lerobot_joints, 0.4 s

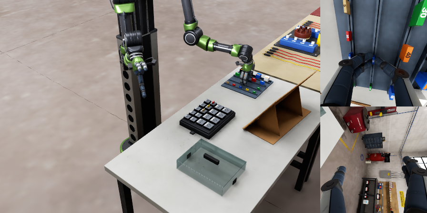R joints 31 -1 141 0 -100 -1, 503 -468 1259, 85 -49 -17, 15 -8 99, 126, tips 0 -75 146, 12 74 147, -12 74 147. L joints 19 4 83 -33 -80 -100, 463 402 853, 2 -10 -99, -10 99 -10, 3, tips 0 10 146, 12 -10 147, -12 -10 147. Torso joints 763. Base. Camera 1425 -1189 1966, -61 54 -58, 68 73 -4
{"right_j1.pos": 30.7, "right_j2.pos": -1.0, "right_j3.pos": 141.0, "right_j4.pos": 0.4, "right_j5.pos": -99.7, "right_j6.pos": -0.5, "right_grip.pos": 100, "right_thumb_x.pos": 0.0, "right_thumb_y.pos": -74.9, "right_thumb_z.pos": 145.6, "right_index_x.pos": 11.5, "right_index_y.pos": 73.7, "right_index_z.pos": 146.7, "right_middle_x.pos": -11.5, "right_middle_y.pos": 73.7, "right_middle_z.pos": 146.7, "left_j1.pos": 19.2, "left_j2.pos": 4.5, "left_j3.pos": 83.3, "left_j4.pos": -33.4, "left_j5.pos": -80.3, "left_j6.pos": -99.8, "left_grip.pos": 2, "left_thumb_x.pos": 0.0, "left_thumb_y.pos": 9.8, "left_thumb_z.pos": 146.2, "left_index_x.pos": 11.5, "left_index_y.pos": -9.7, "left_index_z.pos": 147.2, "left_middle_x.pos": -11.5, "left_middle_y.pos": -10.0, "left_middle_z.pos": 147.2, "t1.pos": 762.7, "forward.pos": 0.0, "left.pos": 0.0, "turn_left.pos": 0.0}

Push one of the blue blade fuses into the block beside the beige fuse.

{"right_j1.pos": 30.7, "right_j2.pos": -1.0, "right_j3.pos": 141.0, "right_j4.pos": 0.4, "right_j5.pos": -99.7, "right_j6.pos": -0.5, "right_grip.pos": 100, "right_thumb_x.pos": 0.0, "right_thumb_y.pos": -74.8, "right_thumb_z.pos": 145.6, "right_index_x.pos": 11.5, "right_index_y.pos": 73.6, "right_index_z.pos": 146.8, "right_middle_x.pos": -11.5, "right_middle_y.pos": 73.6, "right_middle_z.pos": 146.8, "left_j1.pos": 19.2, "left_j2.pos": 4.0, "left_j3.pos": 86.9, "left_j4.pos": -33.0, "left_j5.pos": -82.3, "left_j6.pos": -102.5, "left_grip.pos": 0, "left_thumb_x.pos": 0.0, "left_thumb_y.pos": -3.4, "left_thumb_z.pos": 139.0, "left_index_x.pos": 11.5, "left_index_y.pos": 0.5, "left_index_z.pos": 142.0, "left_middle_x.pos": -11.5, "left_middle_y.pos": 0.1, "left_middle_z.pos": 142.0, "t1.pos": 762.8, "forward.pos": 0.0, "left.pos": 0.0, "turn_left.pos": 0.0}
